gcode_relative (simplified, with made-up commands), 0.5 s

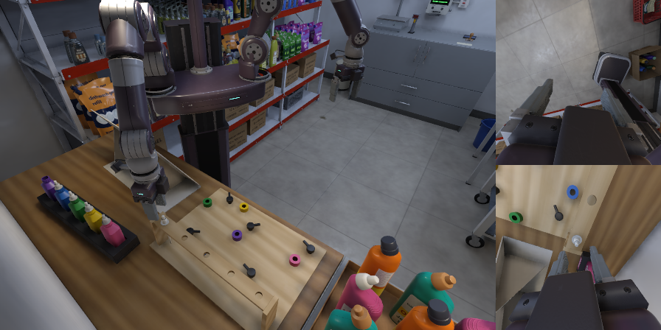R 473 -274 185, 0 -1 -100, 87 -49 0, 44. L 239 500 295, 0 0 -100, 0 -100 0, 94. Base. Camera 1036 -225 762, -72 29 -64, 36 93 1

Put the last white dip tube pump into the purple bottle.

T1 G91 G1 X2.6 Y8.4 Z-39.7
T2 G91 G1 X0.0 Y-0.2 Z0.1
